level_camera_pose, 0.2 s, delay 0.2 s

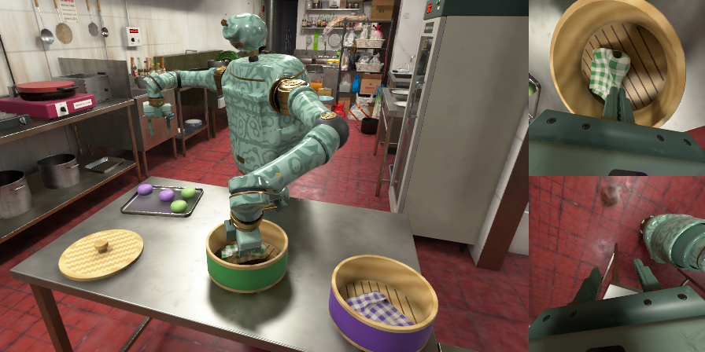R -452 410 1340, 0 100 0, 95 0 32, 60. L -46 483 618, -9 94 34, 26 35 -90, 2. Base. Camera 554, 1 42 91, 100 -1 0
R387602585500600500595500532060 L489621404491594534526535410002 B500500500

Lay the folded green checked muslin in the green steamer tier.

L490625399491594534526535410000
